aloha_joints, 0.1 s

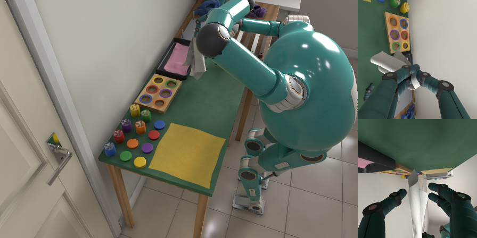R joints 20 58 4 130 107 -52 -136, 402 -144 112, 25 91 -33, -96 27 1, 44, tips 0 -31 146, 12 30 147, -12 30 146. L joints 153 53 -81 125 85 -87 -80, 444 -2 332, 70 -9 -71, 70 -9 70, 0, tips 0 1 143, 12 -3 146, -12 -5 147. Torso joints 387. Base. Camera 181 1010 1009, 21 -62 -76, -94 -33 1
[2.670, 0.921, -1.416, 2.179, 1.492, -1.510, -1.402, 0.00, 0.000, 0.001, 0.143, 0.012, -0.003, 0.146, -0.012, -0.005, 0.147, 0.341, 1.019, 0.076, 2.266, 1.871, -0.903, -2.374, 0.35, 0.000, -0.031, 0.146, 0.012, 0.030, 0.147, -0.012, 0.030, 0.146, 0.387, 0.000, 0.000, 0.000]

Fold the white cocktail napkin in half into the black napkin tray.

[2.615, 0.963, -1.356, 2.208, 1.471, -1.490, -1.488, 0.00, 0.000, -0.027, 0.124, 0.012, 0.021, 0.132, -0.012, 0.023, 0.130, 0.396, 1.016, 0.060, 2.228, 1.915, -0.946, -2.399, 0.35, 0.000, -0.031, 0.146, 0.012, 0.030, 0.147, -0.012, 0.031, 0.146, 0.387, 0.000, 0.000, 0.000]
